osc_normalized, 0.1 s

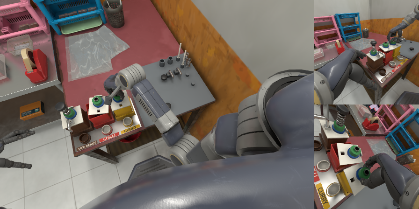R 478 21 152, -1 1 -100, 82 57 0, 35, tips 15 21 124, 24 70 125, 7 71 125, -10 41 57, -21 41 52. L 349 374 192, 4 -61 -79, -92 28 -26, 96, tips 15 12 123, 21 -106 124, 4 -106 125, -13 -107 122, -28 -104 102. Base. Head -22 64. Camera 90 -22 763, 41 -16 -90, -37 -93 0

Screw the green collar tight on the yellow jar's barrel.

[-0.002, 0.000, -0.005, 0.001, -0.001, -0.291, 0.58, 0.000, 0.000, 0.000, 0.000, 0.000, 0.000, 0.000, 0.000, 0.000, 0.000, 0.000, 0.000, 0.000, 0.000, 0.000, 0.000, 0.000, 0.000, 0.000, 0.000, 0.000, -1.00, 0.000, 0.000, 0.000, 0.000, 0.000, 0.000, 0.000, 0.000, 0.000, 0.000, 0.000, 0.000, 0.000, 0.000, 0.000, 0.000, 0.000, 0.000, 0.000, 0.000]
